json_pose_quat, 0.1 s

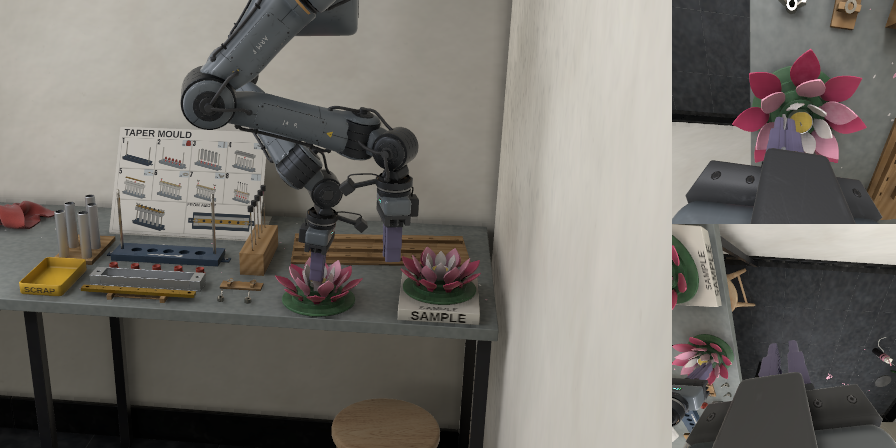R 142 -250 242, 0 0 -100, 0 -100 0, 15. L 25 26 80, -7 6 -100, 31 95 3, 4. Base. Camera -158 -1797 898, 11 93 -36, 99 -12 1
{"right": {"position": [0.142, -0.250, 0.242], "rotation": [0.000, 1.000, 0.000, 0.000], "gripper": 0.015}, "left": {"position": [0.025, 0.026, 0.080], "rotation": [0.041, -0.159, -0.986, -0.023], "gripper": 0.004}, "base": [0.000, 0.000, 0.000]}

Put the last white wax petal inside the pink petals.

{"left": {"position": [0.025, 0.025, 0.079], "rotation": [0.034, -0.158, -0.986, -0.029], "gripper": 0.000}}
